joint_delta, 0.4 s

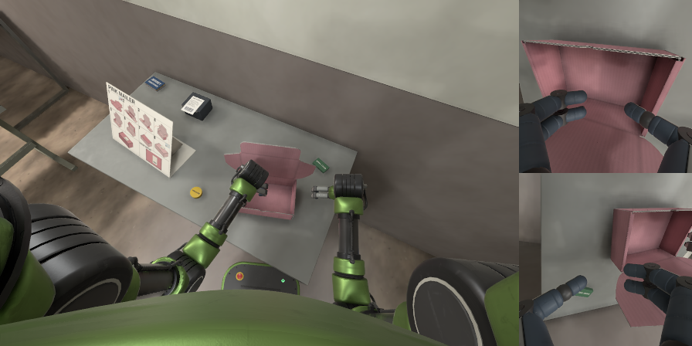R joints 0 -13 116 -19 -89 -87, 436 -206 168, 25 36 -90, -6 93 36, 46, tips 0 -32 129, 12 31 130, -12 31 130. L joints -27 -2 99 -26 -98 -67, 447 61 122, 15 -27 -95, 8 96 -26, 47, tips 0 32 129, 12 -31 131, -12 -31 131. Torso joints 784. Base. Camera 95 5 971, 46 4 -89, 9 -100 0

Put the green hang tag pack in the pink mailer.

R501499498500502500501t500500499i500500500m500500500 L500498502500500500515t500512510i500489509m500488509 B500500500
